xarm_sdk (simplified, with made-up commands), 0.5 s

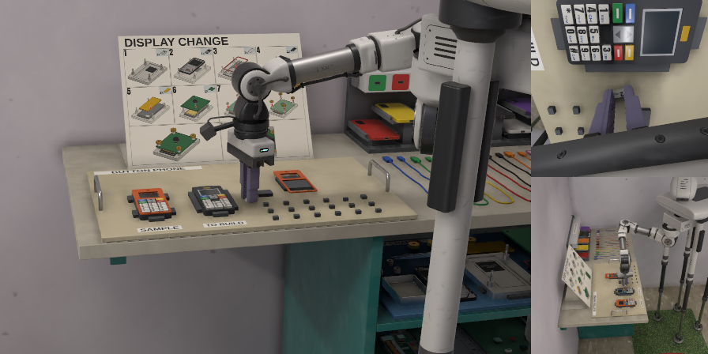R 666 28 27, 0 0 -100, 97 -26 0, 14. Base. Camera -525 1120 633, 68 -65 -33, -68 -73 3
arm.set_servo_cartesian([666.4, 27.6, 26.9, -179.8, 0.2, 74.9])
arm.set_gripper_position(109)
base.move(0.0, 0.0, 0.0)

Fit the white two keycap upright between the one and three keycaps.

arm.set_servo_cartesian([670.9, 40.4, 50.4, -180.0, 0.0, 89.2])
arm.set_gripper_position(71)
